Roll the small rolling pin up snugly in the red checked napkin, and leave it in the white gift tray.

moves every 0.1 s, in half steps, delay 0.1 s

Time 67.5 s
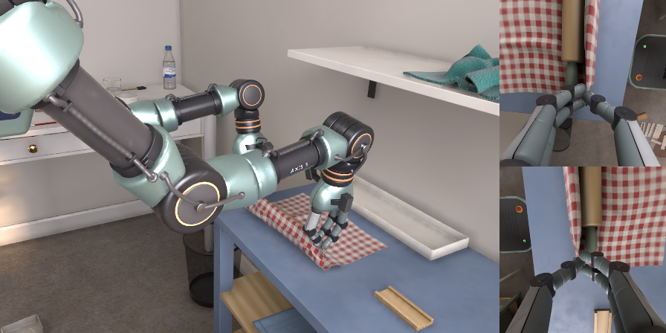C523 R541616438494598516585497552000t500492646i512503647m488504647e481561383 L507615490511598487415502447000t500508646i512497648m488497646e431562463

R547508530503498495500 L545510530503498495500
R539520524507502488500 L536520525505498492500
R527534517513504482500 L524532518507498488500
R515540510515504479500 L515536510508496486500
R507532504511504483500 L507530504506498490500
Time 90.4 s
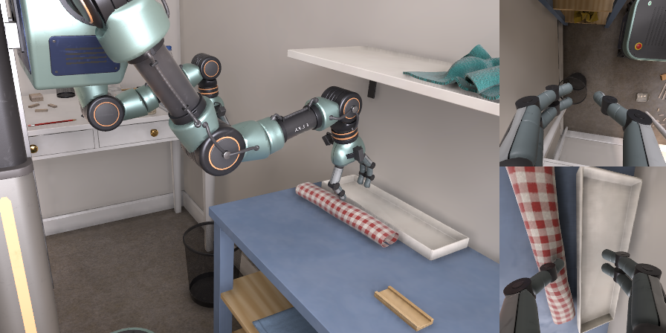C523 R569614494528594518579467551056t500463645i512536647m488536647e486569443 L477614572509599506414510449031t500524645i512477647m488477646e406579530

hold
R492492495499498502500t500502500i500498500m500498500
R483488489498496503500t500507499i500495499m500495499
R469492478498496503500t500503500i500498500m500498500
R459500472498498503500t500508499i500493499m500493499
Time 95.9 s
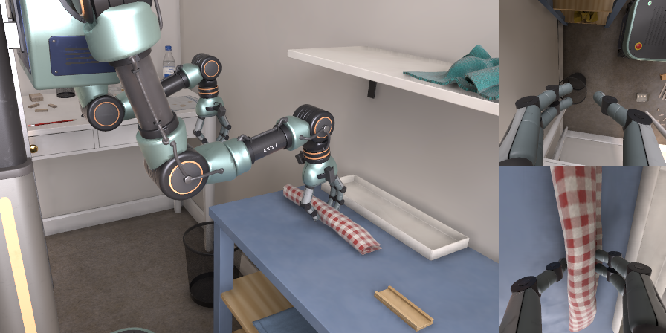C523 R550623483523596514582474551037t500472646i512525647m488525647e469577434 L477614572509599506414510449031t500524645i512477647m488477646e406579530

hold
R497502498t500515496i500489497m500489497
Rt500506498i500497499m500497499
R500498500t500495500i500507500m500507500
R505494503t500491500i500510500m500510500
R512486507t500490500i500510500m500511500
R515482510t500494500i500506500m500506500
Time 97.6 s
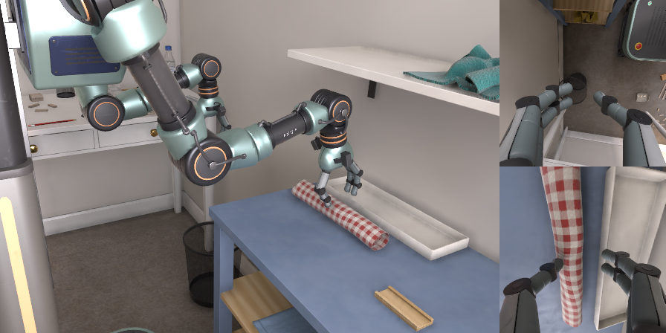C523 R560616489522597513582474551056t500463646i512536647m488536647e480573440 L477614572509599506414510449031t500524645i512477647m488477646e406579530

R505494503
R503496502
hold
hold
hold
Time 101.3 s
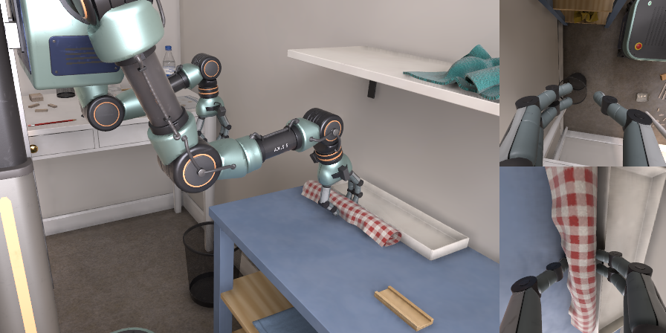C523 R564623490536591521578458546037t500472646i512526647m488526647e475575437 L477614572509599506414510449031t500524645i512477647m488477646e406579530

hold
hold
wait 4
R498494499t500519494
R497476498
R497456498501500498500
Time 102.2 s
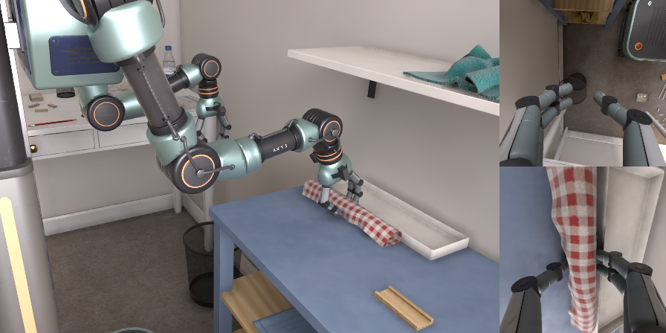C523 R564622491536591521578458546037t500472646i512526647m488527647e474575437 L477614572509599506414510449031t500524645i512477647m488477646e406579530

R500444500502502497500
R503444502502504497500
R503462502
hold
hold
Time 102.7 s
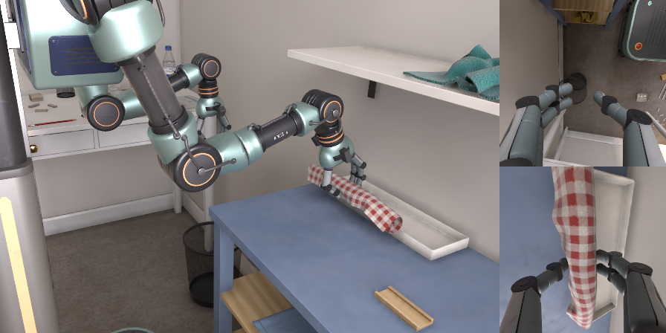C523 R564611491538590522578456545037t500472646i512526647m488527647e475575438 L477614572509599506414510449031t500524645i512477647m488477646e406579530

R498496499
hold
hold
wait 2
R517486503501502498500
R538474507502504497500
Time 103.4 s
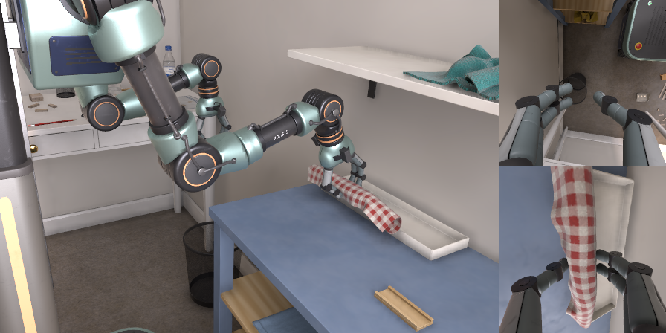C523 R564611491538590522578456544037t500472646i512526647m488527647e475575438 L477614572509599506414510449031t500524645i512477647m488477646e406579530

R565478510502504497500
R580492512
R588496515
R586498514
R571512511500500500500
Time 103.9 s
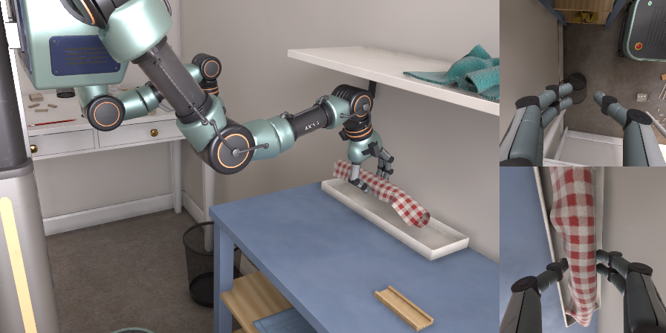C523 R581608494540589522578454542037t500472646i512526647m488527647e490567441 L477614572509599506414510449031t500524645i512477647m488477646e406579530

R547528508499500502500
R523542505498500503500
R506546501498500503500
R498542499
R498530499
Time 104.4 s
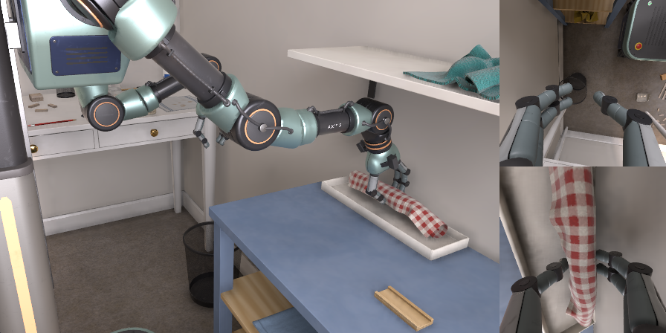C523 R593618496537590520580457543037t500472646i512526647m488527647e502557445 L477614572509599506414510449031t500524645i512477647m488477646e406579530

R498516499
hold
hold
hold
R494498499
Rt500512496i500491497m500491497
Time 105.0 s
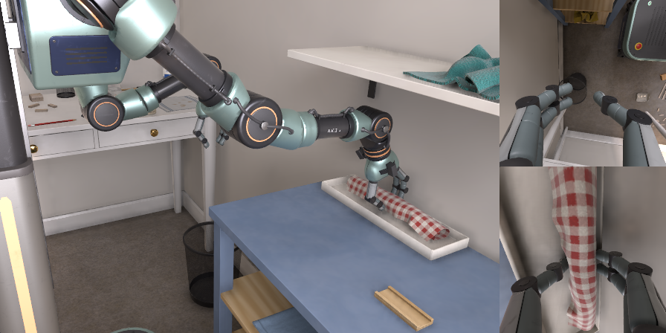C523 R593622496538590521579457543037t500472646i512526647m488527647e502556446 L477614572509599506414510449031t500524645i512477647m488477646e406579530

R493496496t500501499i500501499m500501499
R492494495t500492500i500508500m500507500
R493492496t500491500i500509500m500508500
R492490495m500507500
R493474496
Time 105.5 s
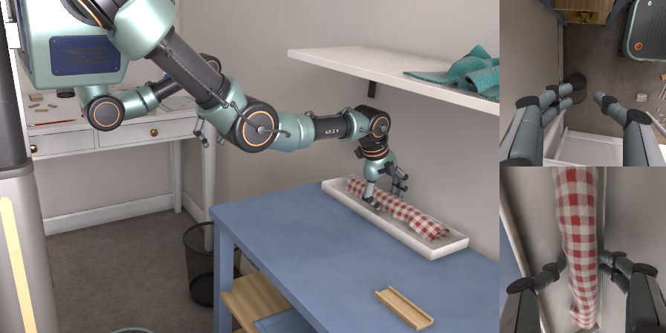C523 R592621495538590521579457543047t500467645i512532647m488532647e501558445 L477614572509599506414510449031t500524645i512477647m488477646e406579530

R490458494499500502500t500499500i500501500
R478450486498500503500
R460458477496500507500
R438472464493498512500
R424490452490496515500
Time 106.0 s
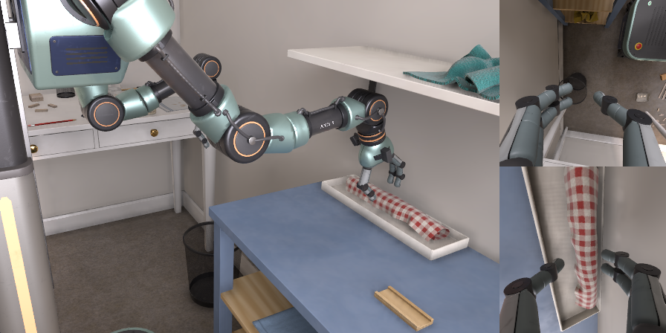C523 R587612493535592519580460544054t500464645i512535646m488535646e497562442 L477614572509599506414510449031t500524645i512477647m488477646e406579530

R417502448489496517500
R420502450491496518500
R428502457492496516500
R447502467493498512500
R468502483495498508500
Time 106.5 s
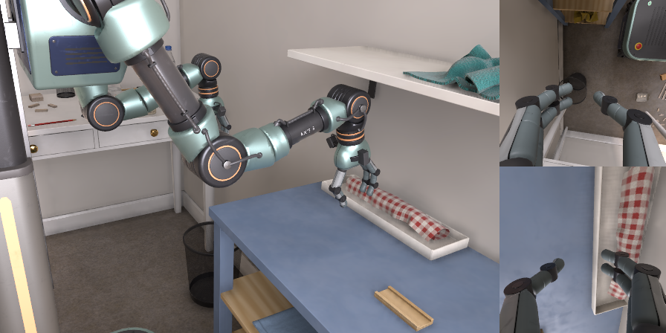C523 R566611480521597512584476549054t500464645i512535646m488535646e487571434 L477614572509599506414510449031t500524645i512477647m488477646e406579530

hold
R498498499
hold
hold
hold
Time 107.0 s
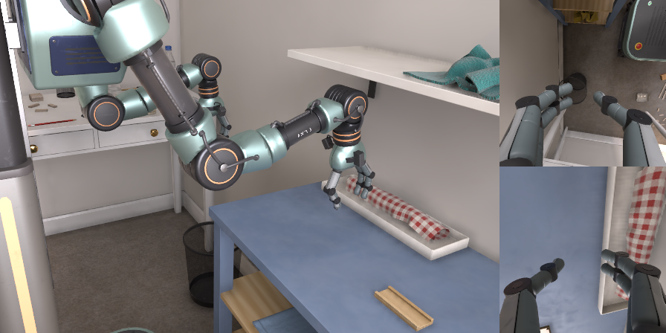C523 R563612478518598511584479550054t500464645i512535646m488535646e485572433 L477614572509599506414510449031t500524645i512477647m488477646e406579530

hold
hold
hold
hold
hold
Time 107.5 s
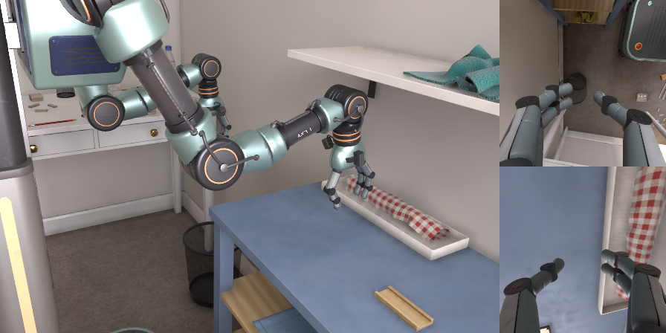C523 R563612478518598511584479550054t500464645i512535646m488535646e485572433 L477614572509599506414510449031t500524645i512477647m488477646e406579530

done
